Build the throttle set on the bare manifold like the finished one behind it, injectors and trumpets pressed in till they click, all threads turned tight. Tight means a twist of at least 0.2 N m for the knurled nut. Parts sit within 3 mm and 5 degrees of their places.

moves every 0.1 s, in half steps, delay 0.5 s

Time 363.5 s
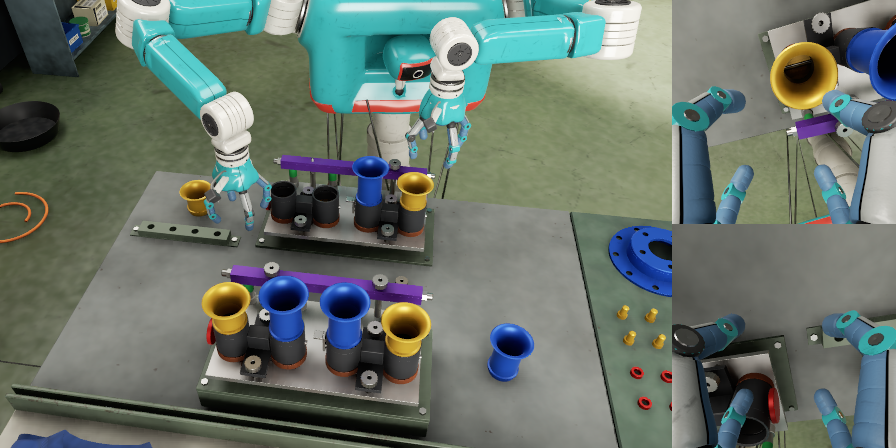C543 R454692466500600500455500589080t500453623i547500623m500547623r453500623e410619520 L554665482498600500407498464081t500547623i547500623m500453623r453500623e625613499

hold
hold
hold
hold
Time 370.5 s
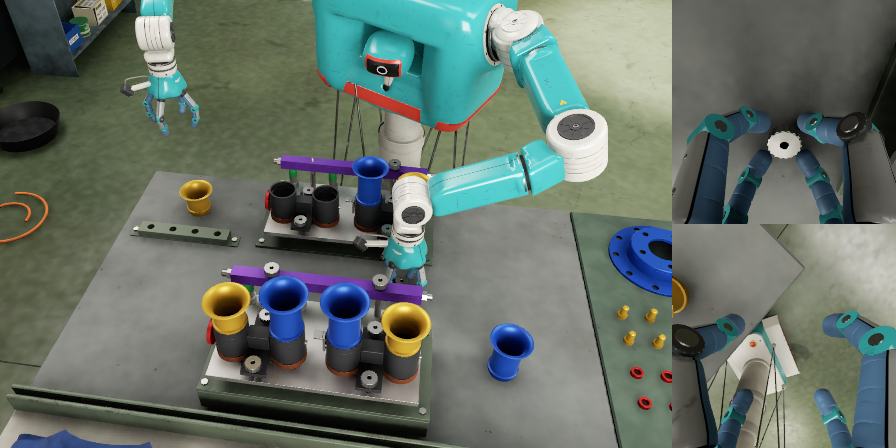C543 R407692545500600500522500598080t500453623i547500623m500547623r453500623e407619614 L533722446499600500431500572034t500523623i523500623m500476623r477500623e602643452

Lt500499499i498500499m500501500r502500499
Lt500486493i480500489m500519490r520500489
Lt500476485i467500476m500532478r533500476
Lt500476484i466500475m500533476r534500474
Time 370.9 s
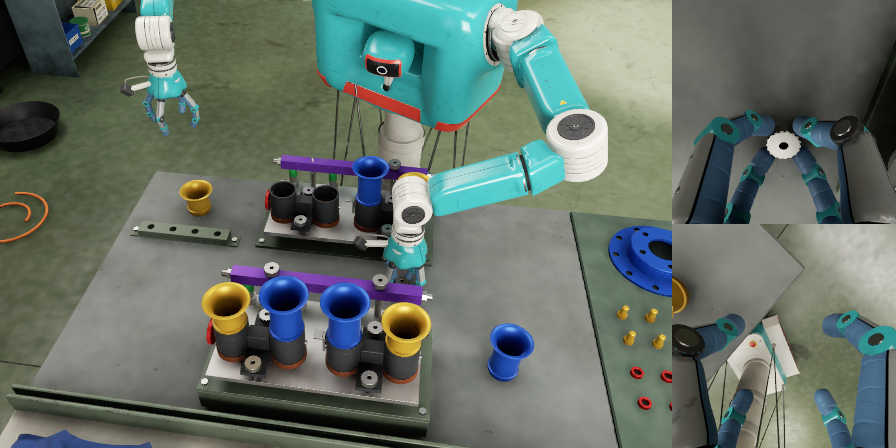C543 R407692545500600500522500598080t500453623i547500623m500547623r453500623e407619614 L533722446499600500431500572024t500518624i518500624m500481623r482500624e602643452

Lt500478485i468500477m500530479r532500477
Lt500479486i469500478m500529480r531500478
Lm500530479
Lt500477485i467500476m500532477r533500476
L499488503i466500474m500533476r534500474
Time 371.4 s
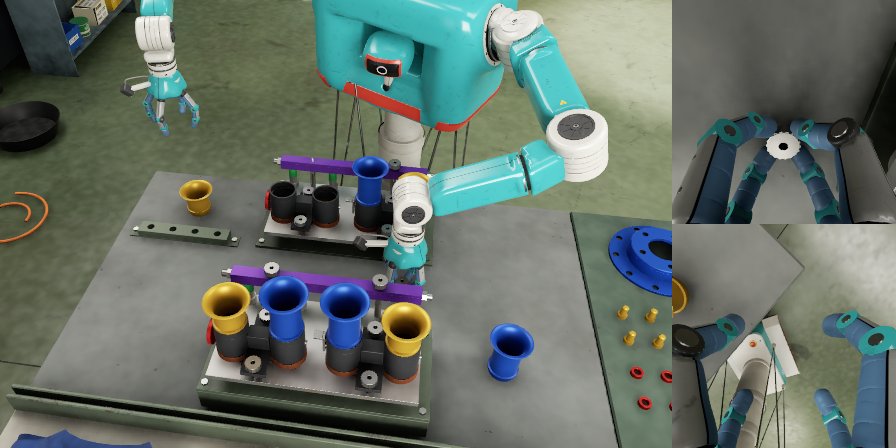C543 R407692545500600500522500598080t500453623i547500623m500547623r453500623e407619614 L533722446499600500431500572020t500516623i516500623m500483622r484500623e602643452

L497470502t500476484
L477454504
L450448510r534500475
L426448515
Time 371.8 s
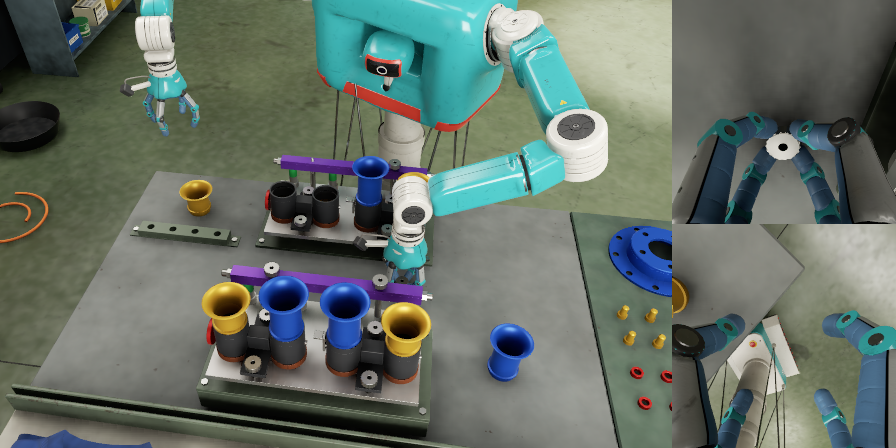C543 R407692545500600500522500598080t500453623i547500623m500547623r453500623e407619614 L533722446499600500431500572020t500515622i516500623m500483622r484500623e602643452

L411446522500498500500
L408448528
L410446536
L413442546498498501500e418476515
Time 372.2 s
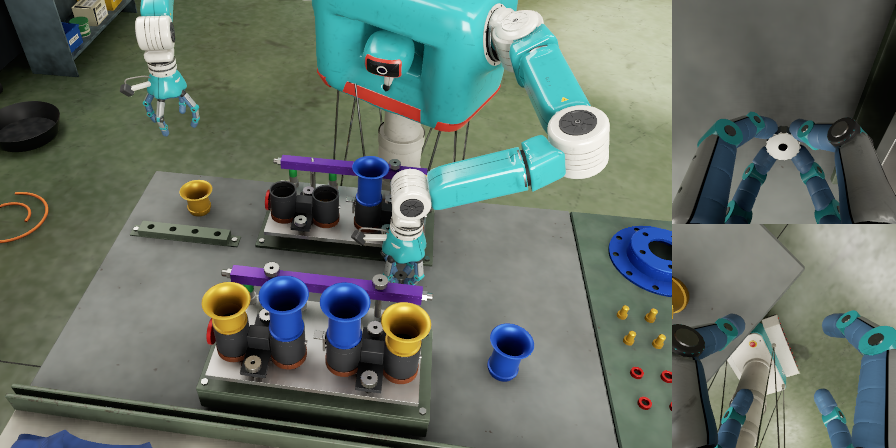C543 R407692545500600500522500598080t500453623i547500623m500547623r453500623e407619614 L530715447499600500431499572019t500515622i516500623m500483622r484500623e598640452

L422440552e425472518
L432442563e431474521
L439442575e440472524
L451450586500498500500
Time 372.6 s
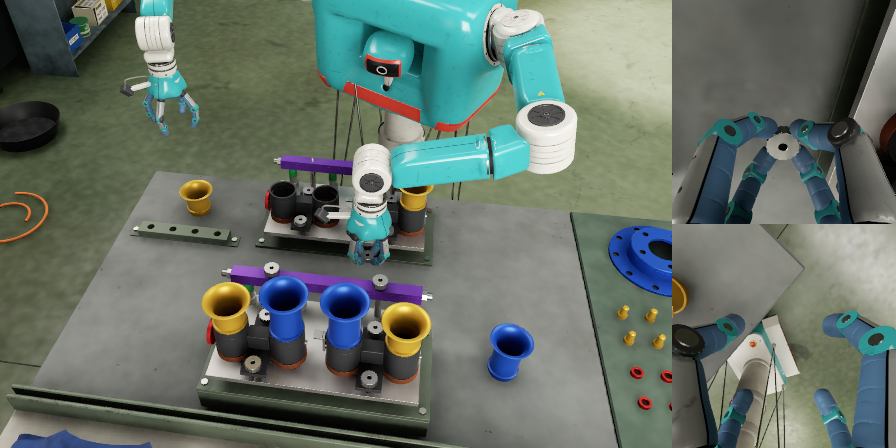C543 R407692545500600500522500598080t500453623i547500623m500547623r453500623e407619614 L511704452499600500430499571019t500515622i516500623m500483622r484500623e580637453

L463462596
L475476605
L487486609501498502500
L498494608
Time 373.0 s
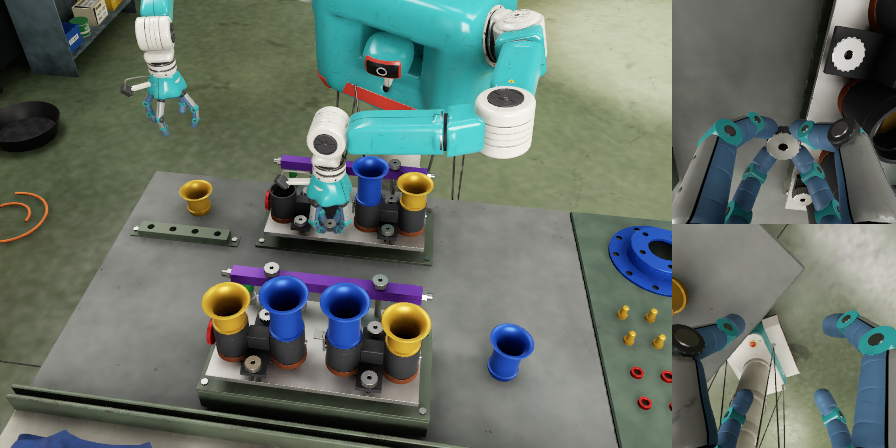C543 R407692544500600500522500598080t500453623i547500623m500547623r453500623e408619614 L494692465499600500429500571019t500515622i516500623m500483622r484500623e565631458

L506498603
L511498586
L512498565
L509500539
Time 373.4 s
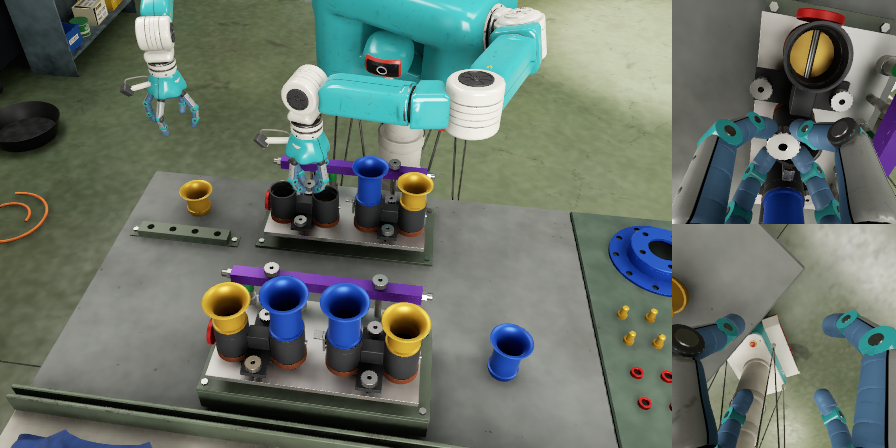C543 R407692545500600500522500598080t500453623i547500623m500547623r453500623e408619614 L486685486499600500429500570019t500515622i516500623m500483622r484500623e554628463

L506498518
hold
hold
L501498502499498498500
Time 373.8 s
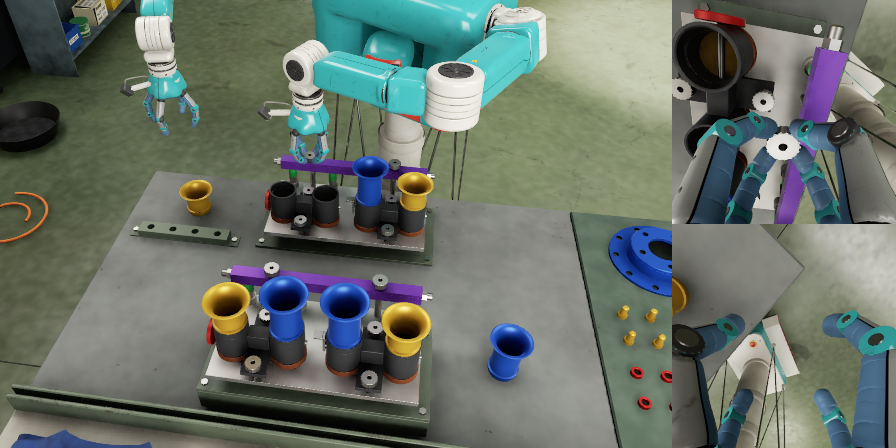C543 R407692545500600500522500598080t500453623i547500623m500547623r453500623e407619614 L487685507499600500428499570019t500515622i516500623m500483622r484500623e548627467

hold
L500498500500500500500
L500500500
L501504502
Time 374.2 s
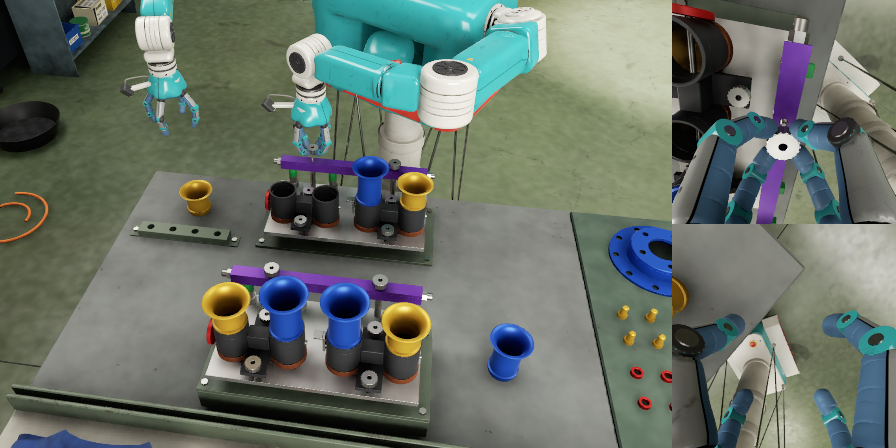C543 R407692545500600500522500598080t500453623i547500623m500547623r453500623e407619614 L488685510499600500428499570019t500515622i516500623m500483622r484500623e548627467

L499508503
L499508503
L501508502
L501508502
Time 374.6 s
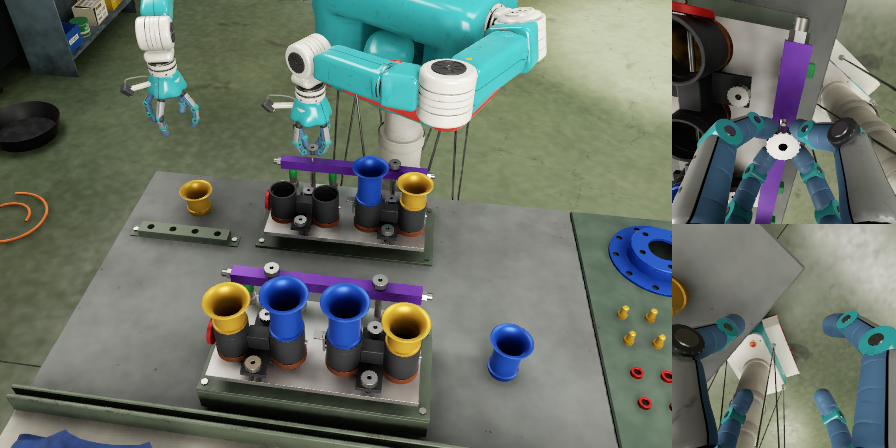C543 R407692545500600500522500598080t500453623i547500623m500547623r453500623e408619614 L488686510499600500428500569019t500515622i516500623m500483622r484500623e547627468

L501508502
L501506502
hold
hold
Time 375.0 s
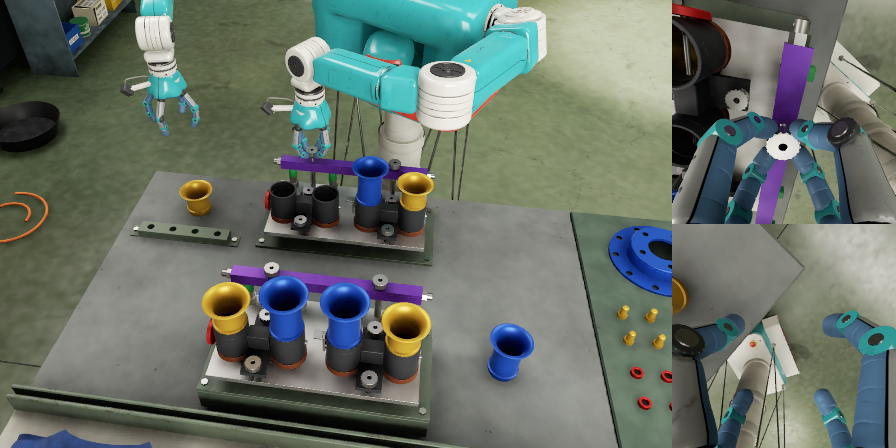C543 R407692545500600500522500598080t500453623i547500623m500547623r453500623e408619614 L488688510499600500428500569019t500515622i516500623m500483622r484500623e547629468

L501500502t500485492i478500487m500522487r523500487
Lt500497499i496500499m500504499r504500499
Lt500501500i501500500m500499500r499500500
Lt500502500i502500500m500498500r498500500
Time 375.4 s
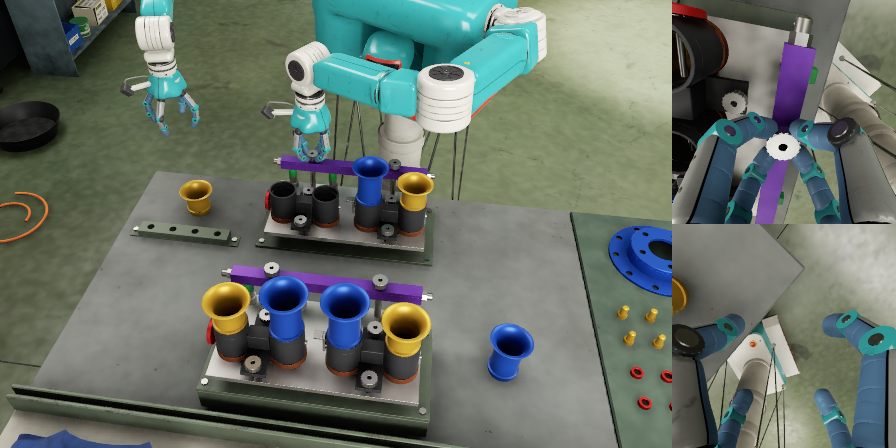C543 R407692545500600500522500598080t500453623i547500623m500547623r453500623e408619614 L488690510499600500428500569019t500515622i516500622m500483622r484500623e547630468

Lt500503499i503500499m500497499r497500499
hold
Lt500502500i502500500m500498500r498500500
Lt500502500i502500500r498500500
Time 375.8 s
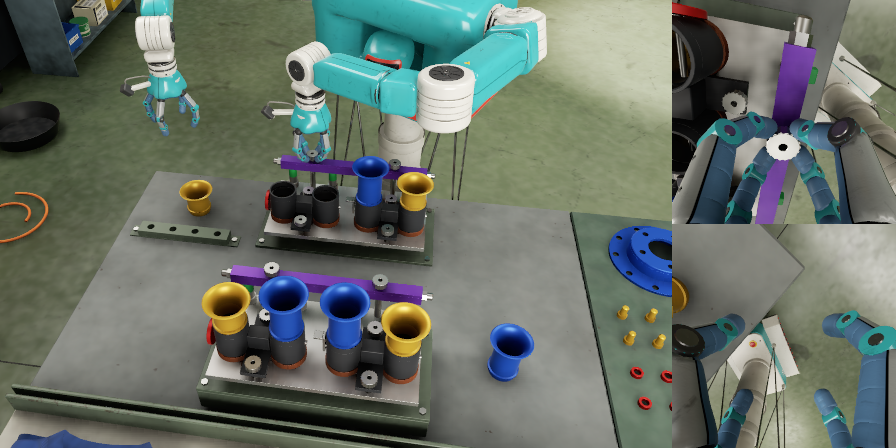C543 R407692545500600500522500598080t500453623i547500623m500547623r453500623e408619614 L488690510499600500428500569022t500516623i517500623m500482623r483500623e547629468

L492496502t500502501
L472496504t500502501
L468496498i501500501r499500501
L492496475500500500500m500503500
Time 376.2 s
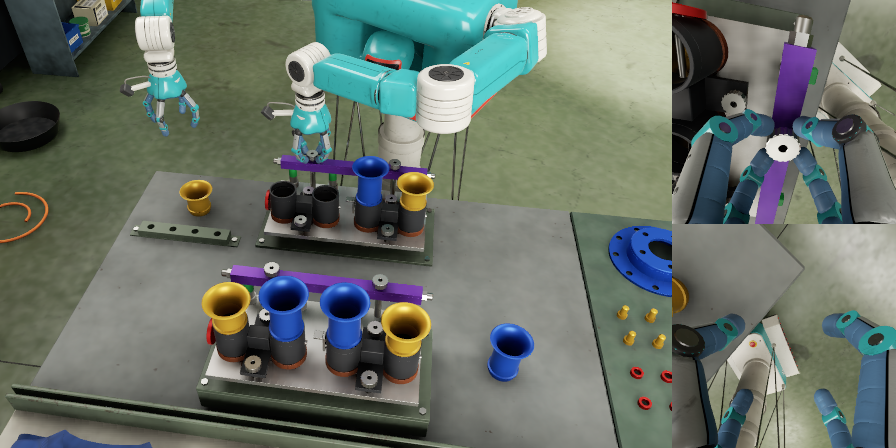C543 R407692545500600500522500598080t500453623i547500623m500547623r453500623e408619614 L488690510499600500428500569027t500519622i520500622m500479622r480500622e547630468

L523496464m500505499
L551498473r507500498
L555500498m500501500r512500497
L538500538
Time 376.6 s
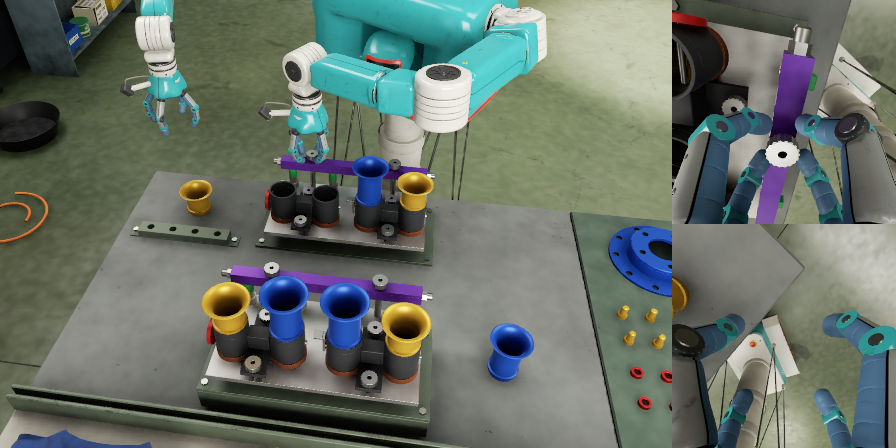C543 R407692545500600500522500598080t500453623i547500623m500547623r453500623e408619614 L484690510500600500428500569035t500522623i522500622m500473624r477500623e544630470

L520502558t500489497r501500499
L483498547t500489497r499500500
L455500531t500497499i493500498
L449500500t500501500i488500496
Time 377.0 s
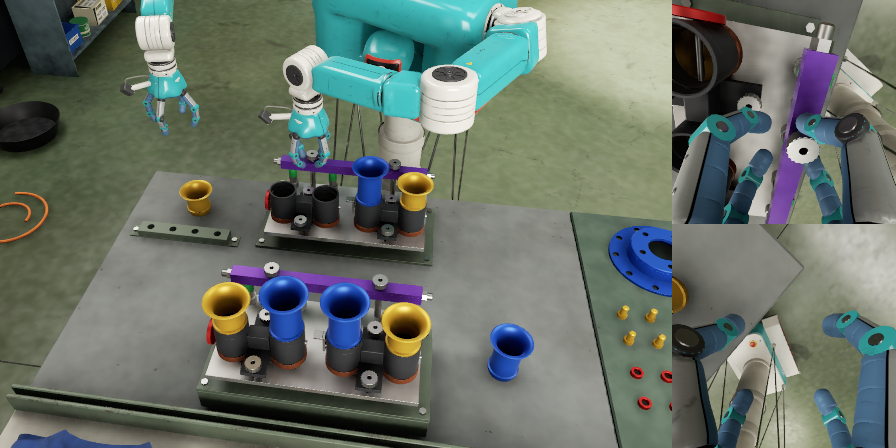C543 R407692544500600500522500598080t500453623i547500623m500547623r453500623e408619614 L489689505498600500427499569038t500529625i522500623m500478623r475500624e551629465

L464496466i494500498m500503499
L487498445i499500499m500512497
L520500454i501500500m500512496
L551500473i501500501m500504499
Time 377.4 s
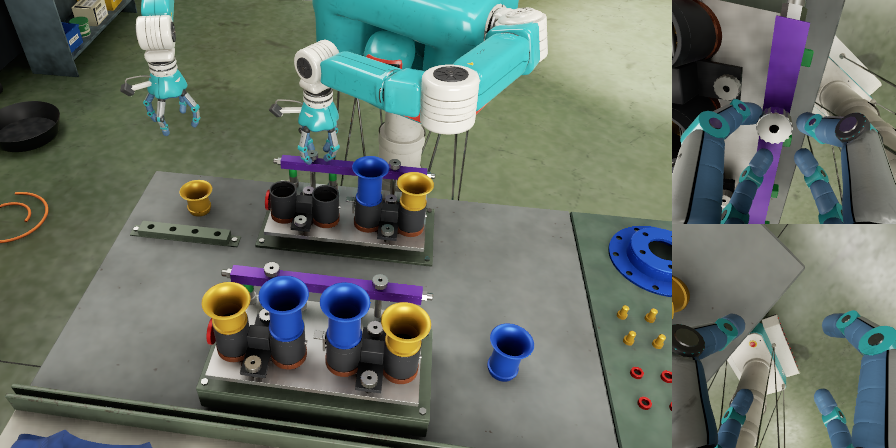C543 R407692544500600500522500598080t500453623i547500623m500547623r453500623e408619614 L489690514499600500427500569030t500521623i530500625m500478623r478500623e544630470

L557500499r513500497
L538500538m500499501r507500498
L519502556t500489498r502500500
L483498547499502498500t500489497
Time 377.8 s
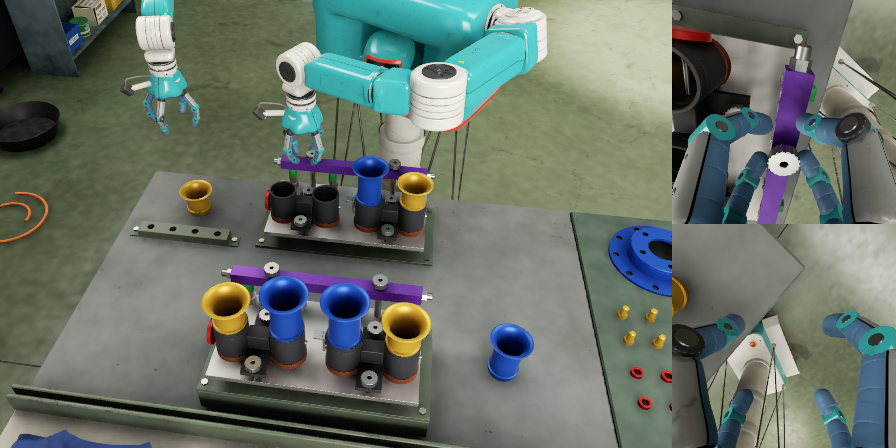C543 R407692545500600500522500598080t500453623i547500623m500547623r453500623e408619614 L484690508500600501428499569033t500522623i522500622m500476623r468500625e547630468

L455498531t500497499i493500498
L448500502i488500497
L462498467t500502501
L487498445i498500499m500512497
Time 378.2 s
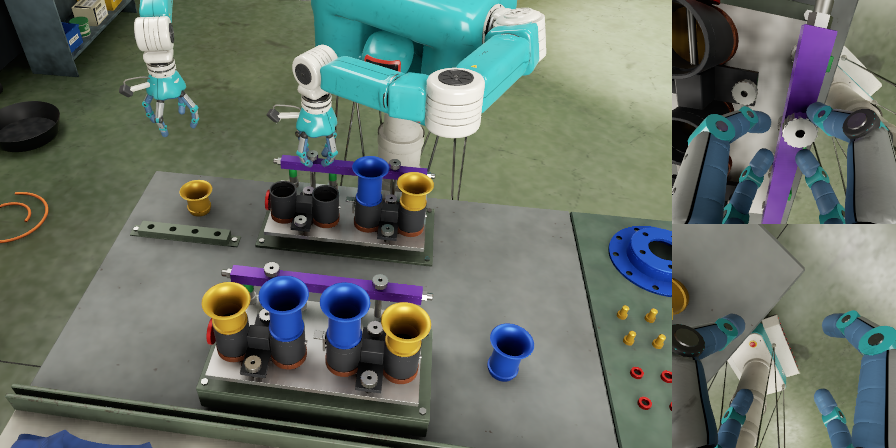C543 R407692545500600500522500598080t500453623i547500623m500547623r453500623e408619614 L492690510499600500427500569035t500527624i525500624m500478623r478500623e549630466

L520500454t500501500i501500500m500513496
L551498473m500504499r506500498
L557500499r512500496
L539500535m500498501r507500498
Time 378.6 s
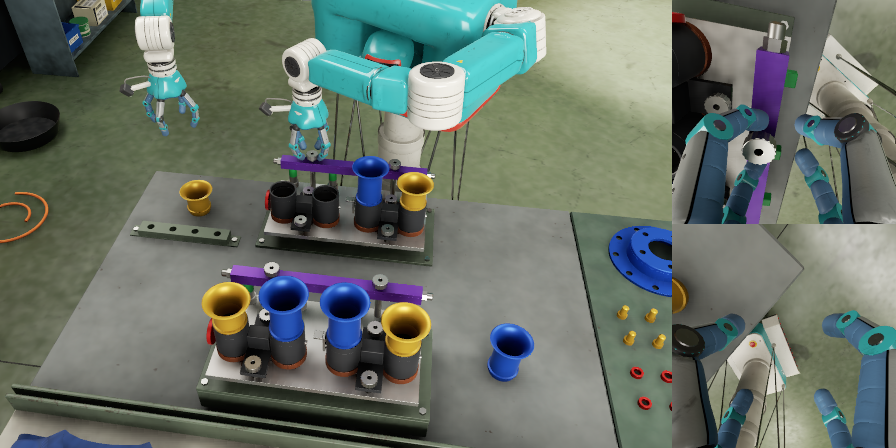C543 R407692545500600500522500598080t500453623i547500623m500547623r453500623e408619614 L485690513501600500428501569042t500521623i522500623m500466626r478500623e543630471

L519500556t500489497r502500499
L483496547t500489497r500500501
L454498532t500496499i491500498m500503499r502500500
L447500501t500496498i481500494m500510496r508500497
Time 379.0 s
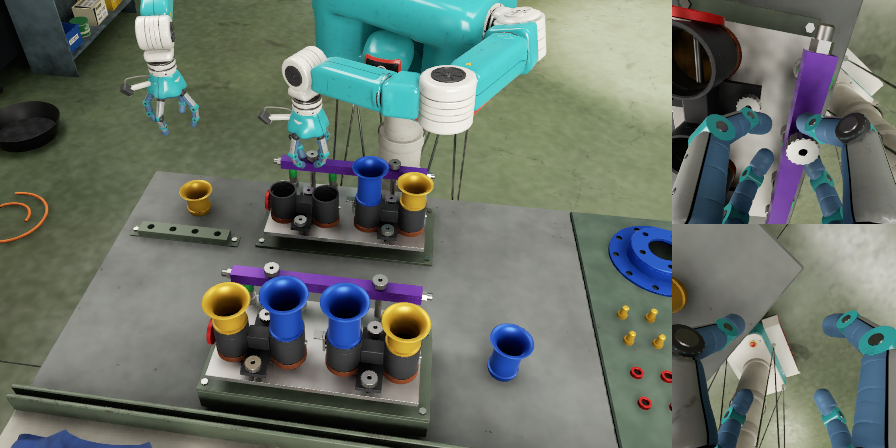C543 R407692545500600500522500598080t500453623i547500623m500547623r453500623e408619614 L489690505499600500427499569037t500529625i522500623m500479622r475500624e550630465

L464498466t500502501i495500499m500502499r499500500
L487498445m500511498
L518498455i504500502m500510498
L549500469m500505499
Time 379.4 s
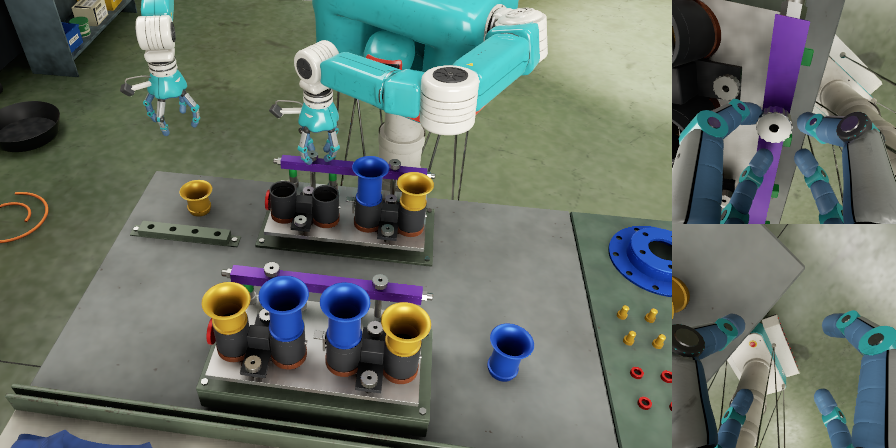C543 R407692544500600500522500598080t500453623i547500623m500547623r453500623e408619614 L489690514500600500428500569030t500521622i531500625m500478623r478500623e544630470

L556500497m500501500r511500498
L538500538i501500500m500499500
L518502559t500489497r502500500
L483498547t500489497
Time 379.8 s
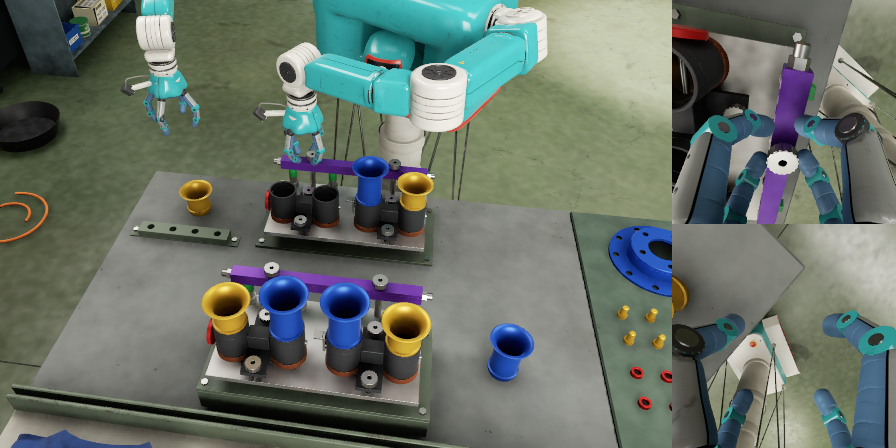C543 R407692545500600500522500598080t500453623i547500623m500547623r453500623e408619614 L484690508500600501428500569033t500522623i521500623m500476623r469500625e547630468

L462498538t500497499i493500498m500499500
L473498525t500501500i488500497
L493496508i491500498
Li498500500m500505499
